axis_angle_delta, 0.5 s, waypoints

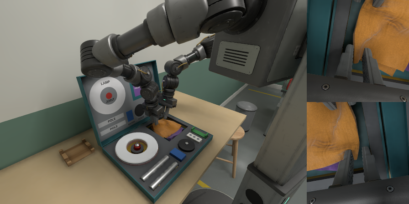R 417 152 48, -7 19 -98, 95 31 0, 16. L 386 231 50, 7 -19 -98, -95 -31 0, 16. Base. Camera -225 582 546, 77 -43 -47, -48 -88 2

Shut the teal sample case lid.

right position: -0.9 -0.3 4.2; rotation: -0.84 -0.21 -0.50 0.1
left position: -0.6 -0.2 4.4
base: 0.0 0.0 0.0
